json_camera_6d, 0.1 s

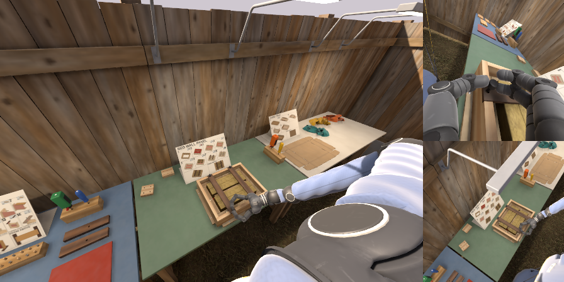R 118 404 832, -94 32 8, -26 -86 43, 12, tips 0 -19 159, 15 15 160, -15 16 160. Base. Camera 932, 0 -80 -60
{"arm": {"position": [0.118, 0.404, 0.832], "rotation": [-0.210, -0.386, -0.898, -0.257, -0.865, 0.431], "gripper": 0.012, "thumb": [0.000, -0.019, 0.159], "index": [0.015, 0.015, 0.160], "middle": [-0.015, 0.016, 0.160]}, "base": [0.000, 0.000, 0.000]}

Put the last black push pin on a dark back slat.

{"arm": {"position": [0.118, 0.405, 0.835], "rotation": [-0.210, -0.385, -0.898, -0.256, -0.865, 0.431], "gripper": 0.010, "thumb": [0.000, -0.017, 0.158], "index": [0.015, 0.014, 0.160], "middle": [-0.015, 0.013, 0.159]}, "base": [0.000, 0.000, 0.000]}
